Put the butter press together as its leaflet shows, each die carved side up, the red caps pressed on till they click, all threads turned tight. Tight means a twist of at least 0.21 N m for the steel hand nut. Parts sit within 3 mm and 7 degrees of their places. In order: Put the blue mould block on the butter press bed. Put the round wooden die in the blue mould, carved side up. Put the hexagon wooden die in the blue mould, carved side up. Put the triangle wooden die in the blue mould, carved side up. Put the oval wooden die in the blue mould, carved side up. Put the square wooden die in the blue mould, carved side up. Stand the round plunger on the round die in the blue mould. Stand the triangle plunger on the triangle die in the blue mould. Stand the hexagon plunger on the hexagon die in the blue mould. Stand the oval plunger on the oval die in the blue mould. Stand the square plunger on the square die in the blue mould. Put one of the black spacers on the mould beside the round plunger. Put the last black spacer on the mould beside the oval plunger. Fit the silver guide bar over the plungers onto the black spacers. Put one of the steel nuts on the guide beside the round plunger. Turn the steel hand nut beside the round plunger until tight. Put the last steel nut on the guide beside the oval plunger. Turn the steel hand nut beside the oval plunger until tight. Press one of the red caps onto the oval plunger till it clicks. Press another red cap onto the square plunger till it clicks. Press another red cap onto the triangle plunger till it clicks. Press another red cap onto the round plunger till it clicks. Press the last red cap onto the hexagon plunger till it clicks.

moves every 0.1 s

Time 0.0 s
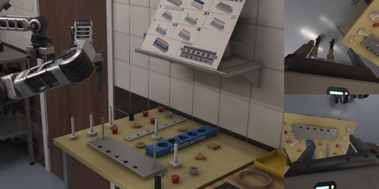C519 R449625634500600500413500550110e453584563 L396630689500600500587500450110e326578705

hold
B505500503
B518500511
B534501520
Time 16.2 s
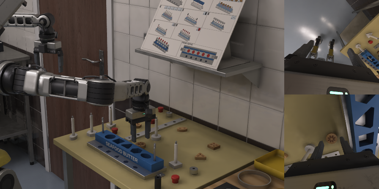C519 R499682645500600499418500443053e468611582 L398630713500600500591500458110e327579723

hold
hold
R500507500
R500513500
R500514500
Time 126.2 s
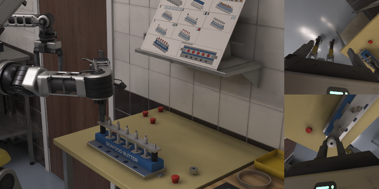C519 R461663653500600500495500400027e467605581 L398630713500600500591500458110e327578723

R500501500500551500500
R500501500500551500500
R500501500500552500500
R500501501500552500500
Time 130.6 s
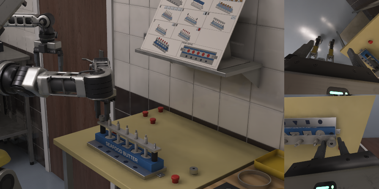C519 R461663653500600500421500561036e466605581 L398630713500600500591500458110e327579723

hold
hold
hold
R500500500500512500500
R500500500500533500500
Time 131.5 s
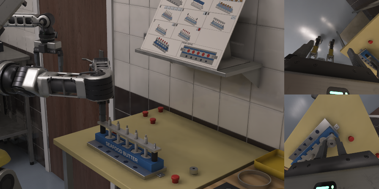C519 R461664653500600500491500600029e467606581 L398630713500600500591500458110e327579723

R500500500500553500500
R500500500500553500500
R500500500500553500500
R500500500500553500500
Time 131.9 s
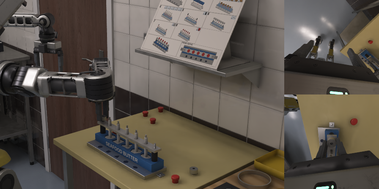C519 R461664653500600500557500582029e467606581 L398630713500600500591500458110e327579723

R500500500501553500500
R500500500501553500500
R500500500500553500500
R500500500500553500500
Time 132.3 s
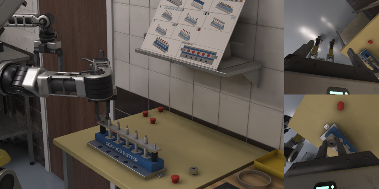C519 R461664653500600500600500507029e467606581 L398630713500600500591500458110e327579723

R500500500500553500500
R500500500500553500500
R500500500501553500500
R500500500501553500500
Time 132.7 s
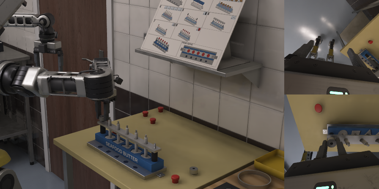C519 R461664653500600500575500434029e466605581 L398630713500600500591500458110e327579723

R500500500500553500500
R500500500500553501500e501505501
R500500500501553500500
R500500500500553500500
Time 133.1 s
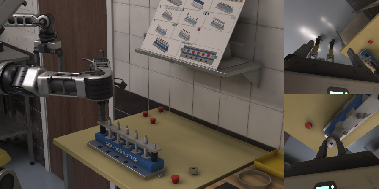C519 R461664653500600500515500401029e467606581 L398630713500600500591500458110e327578723

R500500500500553500500
R500500500501553500500
R500500500500553500500
R500500500500553500500
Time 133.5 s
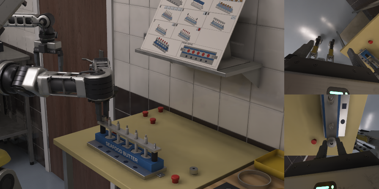C519 R461664653500600500440500420029e467606581 L398631713500600500591500458110e327578723

R500500500501541500500
R500500500500520500500
hold
hold
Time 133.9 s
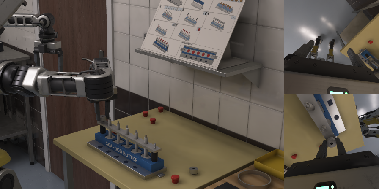C519 R461664653500600500410500457029e467606581 L398630713500600500591500458110e327578723

R500500500500500500510
R500500500500500500508
hold
hold
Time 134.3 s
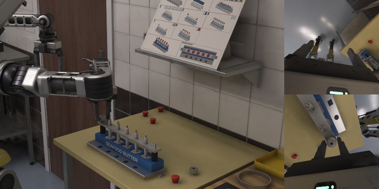C519 R461664653500600500410500457037e467606581 L398630713500600500591500458110e327578723

R500500500500496500500
R500500500500478500500
R500500500500458500500
R500500500500448500500
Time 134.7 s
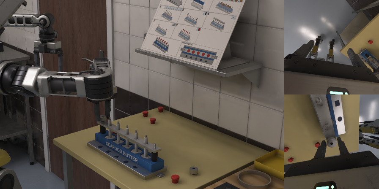C519 R461664653500600500429500430037e467605581 L398630713500600500591500458110e327578723

R500500500500447500500
R500500500500447500500
R500500500500446500500
R500500500500446500500
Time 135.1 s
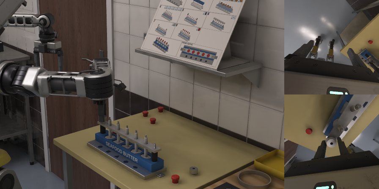C519 R461664653500600500501500400037e466605581 L398630713500600500591500458110e327578723

R500500500500447500500
R500500500500447500500
R500500500500446500500
R500500500500446500500
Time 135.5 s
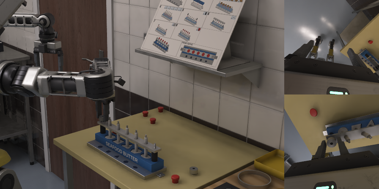C519 R461664653500600500573500431037e467605581 L398630713500600500591500458110e327578723

R500500500500446500500e500502499
R500500500500447500500
R500500500500447500500
R500500500500446500500
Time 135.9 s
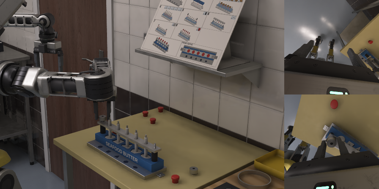C519 R461664653500600500600500505037e467606581 L398630713500600500591500458110e327579723

R500500500500446500500
R500500500500447500500
R500500500500447500500
R500500500500446500500
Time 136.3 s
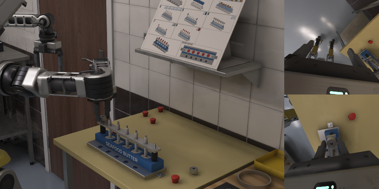C519 R461664653500600500566500575037e467605581 L398630713500600500591500458110e327579723

R500500500500446500500
R500500500500447500500
R500500500500447500500e501505501
R500500500500446500500
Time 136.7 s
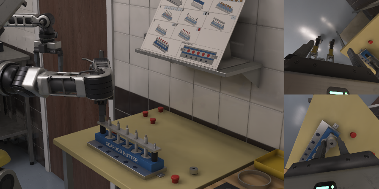C519 R461664653500600500491500600037e467606581 L398630713500600500591500458110e327579723

R500500501500446500500
R500501500499447500500
R500500500500450500500
R500500499500469500500
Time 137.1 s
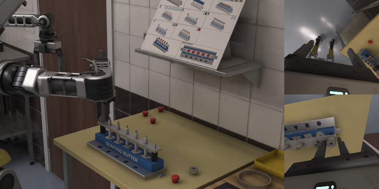C519 R461664653500600500423500564037e467606581 L398631713500600500591500458110e327578723

R500500499500489499500
hold
R500500500500500500463
hold
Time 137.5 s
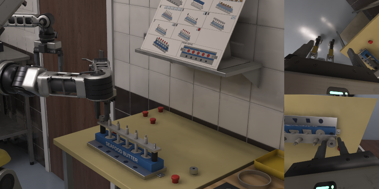C519 R461664653501600500417500556036e467606581 L398630713500600500591500458110e327578723

hold
hold
R500500500500504500500
R500500500500523500500
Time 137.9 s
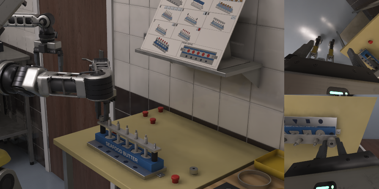C519 R461664653500600500421500562029e467606581 L398630713500600500591500458110e327578723

R500500500500543500500
R500500500500553501500
R500500500500555501500
R500500500500555500500
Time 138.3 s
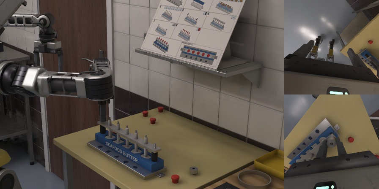C519 R461664653500600500477500597029e467606581 L398630713500600500591500458110e327578723

R500500500500555500500
R500500500501555500500
R500500500501555500500
R500500500500554500500
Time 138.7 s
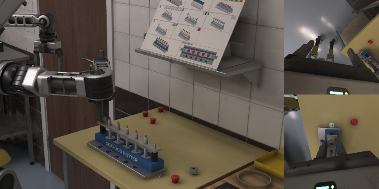C519 R461664653500600500564500577029e467606581 L398630713500600500591500458110e327578723

R500500500500554500500
R500500500500555500500
R500500500500555500500
R500500500500555500500
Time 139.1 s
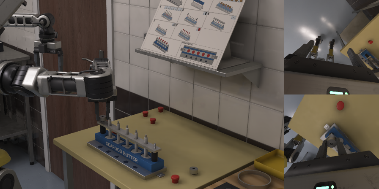C519 R461664653500600500600500505029e467605581 L398630713500600500591500458110e327578723

R500500500500555500500e500502498
R500500500500555500500
R500500500500555500500
R500500500500555500500
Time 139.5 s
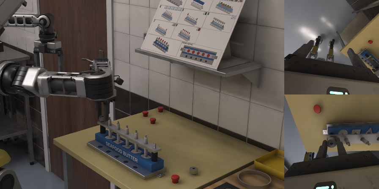C519 R461664653500600500578500438029e467606581 L398630713500600500591500458110e327579723

R500500500500555500500
R500500500500555500500
R500500500500554500500
R500500500500554500500
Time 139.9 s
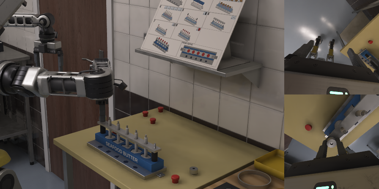C519 R461664653500600500498500400029e466605581 L398630713500600500591500458110e327579723

R500500500500555500500
R500500500500555500500
R500500500500555500500e500502499
R500500500500555500500
